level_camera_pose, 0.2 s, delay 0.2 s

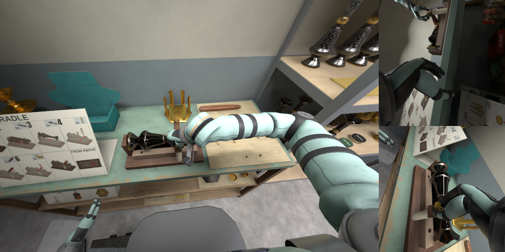R -44 428 252, 3 100 8, -85 -2 53, 10, tips 14 27 105, 17 47 105, 3 51 106. L -388 626 76, -31 50 81, -53 61 -59, 44, tips 13 -10 104, 17 -67 105, 3 -67 105. Base. Head -6 44. Camera 1384, 1 77 64, 100 -1 0
R489607313503600508415498553010t500500500i500500500m500500500 L403657269469550581447561441044t500500500i500500500m500500500 B500500500 E500500

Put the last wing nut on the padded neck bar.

R489607313503600508415499553037t499484499i500520499m500514499 L403656269
